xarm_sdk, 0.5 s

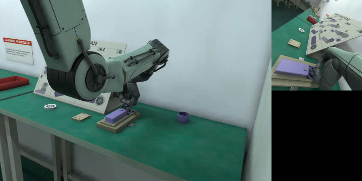R 574 126 50, 1 0 -100, 31 95 0, 0, tips 22 48 127, 26 63 128, 8 53 90, -13 49 79. Camera -90 -336 368, 80 52 -30, 55 -83 5
arm.set_servo_cartesian([574.4, 126.2, 50.0, 179.9, 0.5, 161.9])
arm.set_gripper_position(0)
arm.move_thumb(21.9, 47.8, 126.5)
arm.move_index(25.5, 63.2, 127.8)
arm.move_middle(8.1, 52.7, 89.6)
arm.move_ring(-13.3, 48.5, 79.5)

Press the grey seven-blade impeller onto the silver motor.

arm.set_servo_cartesian([573.2, 126.1, 32.3, 180.3, 0.2, 162.1])
arm.move_thumb(25.5, 67.1, 115.2)
arm.move_index(28.7, 44.6, 116.7)
arm.move_middle(8.2, 52.4, 82.7)
arm.move_ring(-13.3, 48.6, 73.3)
